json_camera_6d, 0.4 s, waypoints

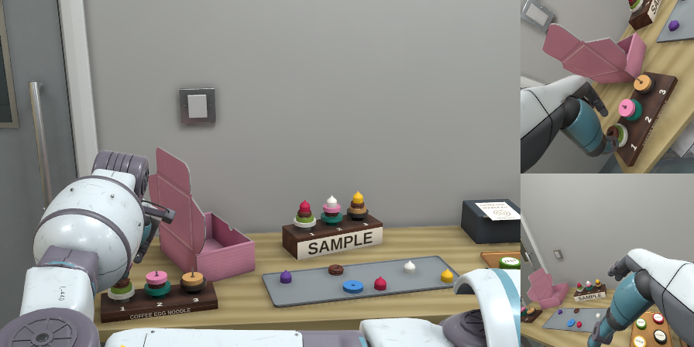R 536 -23 1178, -76 57 32, -8 -57 82, 119, tips 21 -14 152, 30 130 154, 6 130 155. L -252 174 1284, -28 89 36, -22 31 -93, 29, tips 21 -24 153, 22 -92 154, 9 -54 93. Base. Camera 660, -2 -95 -31
{"right": {"position": [0.536, -0.023, 1.178], "rotation": [-0.650, -0.595, -0.474, -0.076, -0.569, 0.819], "gripper": 0.119, "thumb": [0.021, -0.014, 0.152], "index": [0.030, 0.130, 0.154], "middle": [0.006, 0.130, 0.155]}, "left": {"position": [-0.252, 0.174, 1.284], "rotation": [0.934, 0.341, -0.108, -0.219, 0.305, -0.927], "gripper": 0.029, "thumb": [0.021, -0.024, 0.153], "index": [0.022, -0.092, 0.154], "middle": [0.009, -0.054, 0.093]}, "base": [0.000, 0.000, 0.000]}

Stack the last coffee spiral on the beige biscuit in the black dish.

{"right": {"position": [0.536, -0.023, 1.177], "rotation": [-0.650, -0.595, -0.474, -0.076, -0.569, 0.819], "gripper": 0.119, "thumb": [0.021, -0.014, 0.152], "index": [0.030, 0.130, 0.154], "middle": [0.006, 0.130, 0.155]}, "left": {"position": [-0.115, 0.174, 1.239], "rotation": [0.862, 0.404, -0.305, -0.435, 0.285, -0.854], "gripper": 0.029, "thumb": [0.021, -0.024, 0.153], "index": [0.022, -0.092, 0.154], "middle": [0.009, -0.054, 0.092]}, "base": [0.000, 0.000, 0.000]}
